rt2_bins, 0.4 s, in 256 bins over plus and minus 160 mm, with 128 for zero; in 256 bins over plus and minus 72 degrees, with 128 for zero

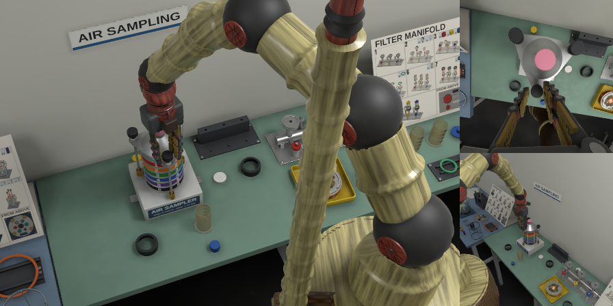R 481 457 258, 0 0 -100, 54 -84 0, 34. Base. Camera -508 321 1500, 62 -1 -78, -2 -100 1

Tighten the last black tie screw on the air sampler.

0 128 128 128 128 128 129 220 128 128 128
